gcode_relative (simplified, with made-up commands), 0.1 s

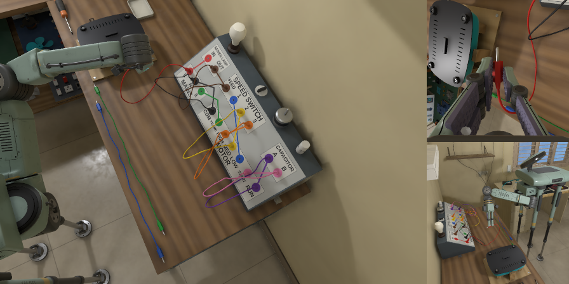R 670 331 206, 10 53 -84, 24 -84 -50, 13. Base. Camera 531 -303 1008, 26 31 -91, 88 -46 10

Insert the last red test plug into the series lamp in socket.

G91 G1 X21.0 Y-0.1 Z6.9 A2.5 B3.4 C-5.2 S3.5
